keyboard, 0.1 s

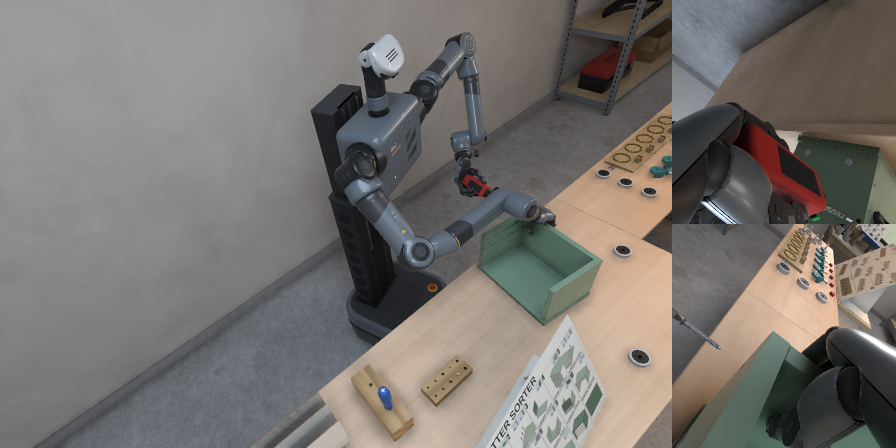R 467 1070 920, 1 100 1, 88 -1 47, 10, tips 17 34 123, 25 60 125, 6 60 124, -14 61 121. L 342 1047 1149, 46 2 -89, 68 -64 34, 36, tips 17 -22 123, 26 -72 125, 6 -76 125, -14 -66 121. Base. Camera 1187, -14 69 71, 98 20 0

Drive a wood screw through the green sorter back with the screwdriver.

R> f2 s1 x10 L> x15
